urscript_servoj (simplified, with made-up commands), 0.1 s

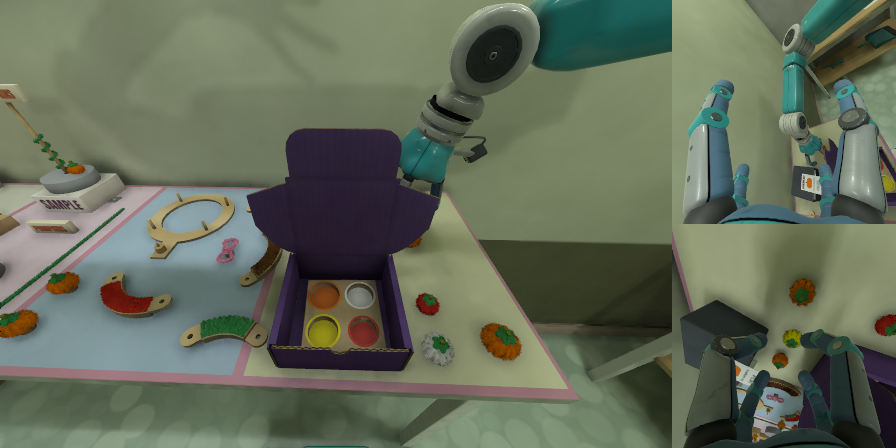R joints 72 41 -82 97 75 -59 -78, 471 -96 881, 14 25 -96, -86 50 1, 52, tips 0 -33 123, 32 0 123, 0 33 123, -32 0 123. L joints 69 43 -30 134 -105 61 -60, 342 -7 1260, 26 -89 -38, -96 -28 1, 126, tips 0 73 123, 73 0 123, 0 -73 123, -73 0 123. Torso joints 495. Base. Head 0 40. Camera 162 0 1097, 76 0 -64, 0 -100 0
right: servoj([1.2481, 0.7191, -1.4395, 1.6910, 1.3060, -1.0331, -1.3527])
right: rq_move(150)
right: set_thumb([0.000, -0.033, 0.123])
right: set_index([0.032, 0.000, 0.123])
right: set_middle([0.000, 0.033, 0.123])
right: set_ring([-0.032, 0.000, 0.123])
left: servoj([1.2024, 0.7590, -0.5273, 2.3437, -1.8296, 1.0710, -1.0473])
left: rq_move(0)
left: set_thumb([0.000, 0.073, 0.123])
left: set_index([0.073, 0.000, 0.123])
left: set_middle([0.000, -0.073, 0.123])
left: set_ring([-0.073, 0.000, 0.123])
set_torso([0.495])
set_base([0.000, 0.000, 0.0000])
set_head([0.0015, 0.6995])

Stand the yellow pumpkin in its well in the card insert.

right: servoj([1.2175, 0.6568, -1.4600, 1.6481, 1.2495, -1.0082, -1.3209])
right: set_thumb([0.000, -0.032, 0.123])
right: set_index([0.033, 0.000, 0.123])
right: set_ring([-0.033, 0.000, 0.123])
set_base([0.000, 0.000, -0.0002])
set_head([0.0012, 0.6982])
